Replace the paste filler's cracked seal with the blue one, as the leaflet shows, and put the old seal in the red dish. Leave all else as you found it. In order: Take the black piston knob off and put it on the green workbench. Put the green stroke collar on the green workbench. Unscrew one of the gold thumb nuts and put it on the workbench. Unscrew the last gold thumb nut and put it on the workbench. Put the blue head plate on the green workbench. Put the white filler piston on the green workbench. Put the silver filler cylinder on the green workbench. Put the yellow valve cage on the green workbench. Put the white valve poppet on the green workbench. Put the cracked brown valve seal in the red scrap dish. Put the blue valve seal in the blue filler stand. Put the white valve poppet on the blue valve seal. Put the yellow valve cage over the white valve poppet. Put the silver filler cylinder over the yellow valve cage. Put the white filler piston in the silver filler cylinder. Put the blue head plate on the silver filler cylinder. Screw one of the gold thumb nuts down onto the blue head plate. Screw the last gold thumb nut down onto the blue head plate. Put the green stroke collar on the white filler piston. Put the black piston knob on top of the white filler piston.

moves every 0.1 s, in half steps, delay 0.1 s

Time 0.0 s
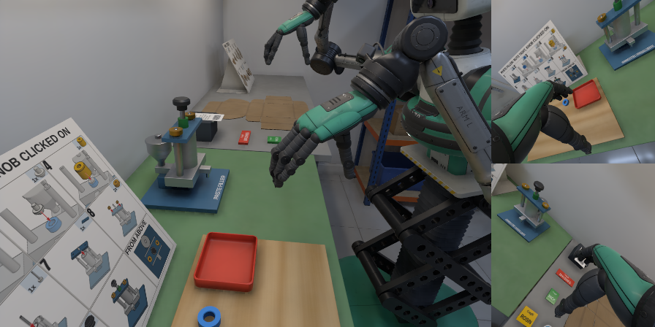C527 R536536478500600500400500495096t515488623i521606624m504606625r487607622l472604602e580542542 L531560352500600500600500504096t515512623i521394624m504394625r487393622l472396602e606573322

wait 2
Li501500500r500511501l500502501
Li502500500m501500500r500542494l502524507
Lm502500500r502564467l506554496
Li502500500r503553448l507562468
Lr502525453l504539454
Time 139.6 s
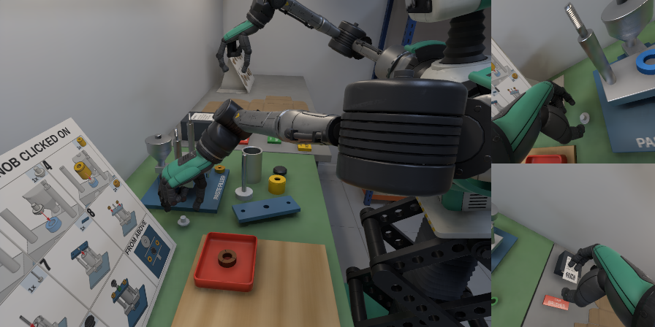C527 R496542479500600500404500527042t515518624i524575625m506576625r490540566l478539559e589523514 L472598378496600499598504518027t515482624i515424626m507456574r490460566l479460560e536528309

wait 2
L500498500
L500500500t500498501i500503500
L500506500t500495501i500505500
L501516501t500496500i500505500
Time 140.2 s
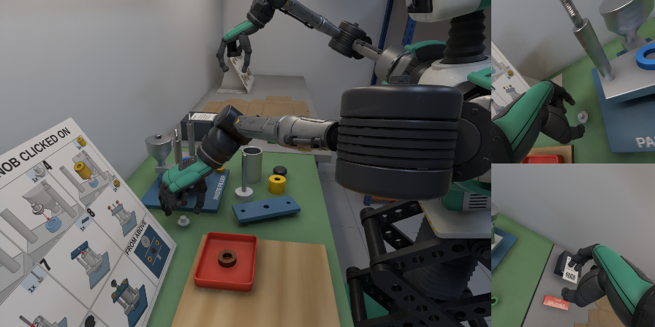C527 R496542479500600500404500527042t515518624i524575625m506576625r490540566l478539559e589523514 L472599378496600499598504518027t515482624i515424626m507456574r490460566l479460560e536529309

L501518501t500494500i500506500
L499516501t500494500i500506500
L500510500i500506500
Lt500495500i500506500
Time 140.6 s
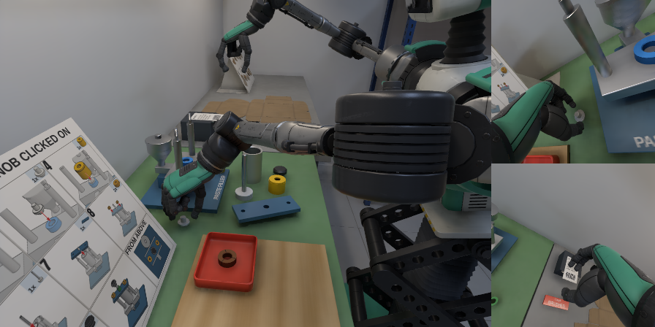C527 R496542478500600500404500527042t515518624i524575625m506576625r490540566l478539559e589523514 L471603378496600499598504518016t515475625i515432626m507456574r490460566l479460560e535531310

Lt500495500i500506500
L500498500t500495500i500506500
Lt500495500i501506500
Lt500494500i501505500
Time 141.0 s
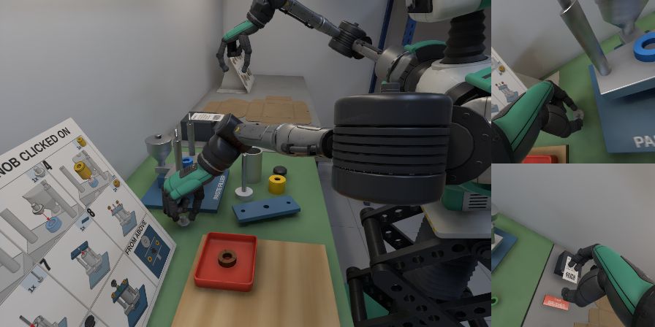C527 R496542478500600500404500527042t515518624i524575625m506576625r490540566l478539559e589523514 L472603378496600499598504518008t515470625i516438626m507456574r490460566l479460560e535531309

Lt499494500i500504500
Lt500495498i500505498
Lt501492497i501510497m500500498r500500498l500500498
Lt501492496i502511496m500500497r500500497
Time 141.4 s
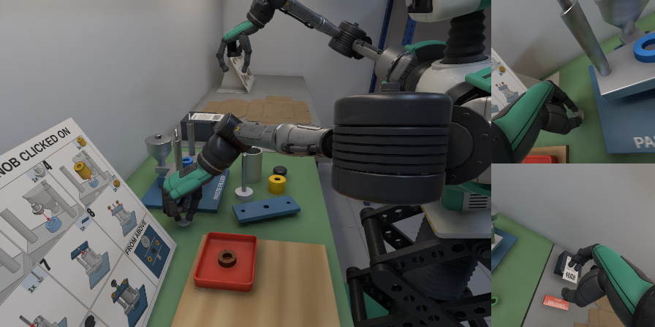C527 R496542479500600500404500527042t515518624i524575625m506576625r490540566l478539559e589523514 L472603378496600499598504518001t515465625i516442626m507456574r490460566l479460560e535531309

Lt501490497l501500497
Lt501489497i502511496m500500497r500500497
Lm500500497r500500497l501500498
L500498500m500500497l500500498
